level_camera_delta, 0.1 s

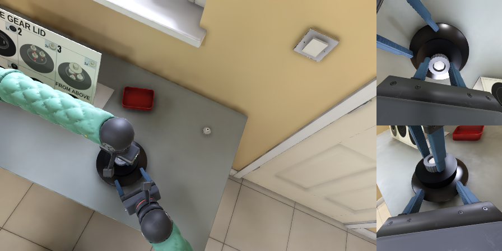R -35 870 193, -43 52 74, 87 0 50, 80. L -69 839 253, 0 100 0, -90 0 44, 46. Camera 905, 17 89 42, 98 -18 0

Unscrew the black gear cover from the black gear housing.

R500510500497500499500 L500499501500448500490
